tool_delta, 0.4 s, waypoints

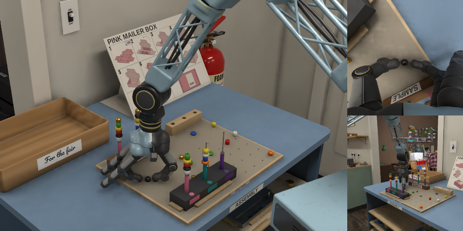R -67 902 1235, -6 100 -1, -99 -6 -11, 27, tips 0 -26 158, 30 122 160, 0 24 160, -30 123 159. Camera 919, 1 49 87, 100 -1 0

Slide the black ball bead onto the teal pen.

R500500501500500500491t500504500i500503497m500495499r500502498
